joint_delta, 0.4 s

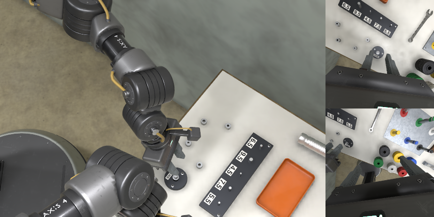R joints -56 139 53 101 -72 22 146, 527 -352 257, 0 0 -100, 0 -100 0, 110. L joints 80 -22 -79 43 -77 -30 127, 595 -158 124, 32 -12 -94, -35 -93 0, 34. Torso joints 751. Camera 578 -591 1262, -1 45 -89, 100 -1 -2

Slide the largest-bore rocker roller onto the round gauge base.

done
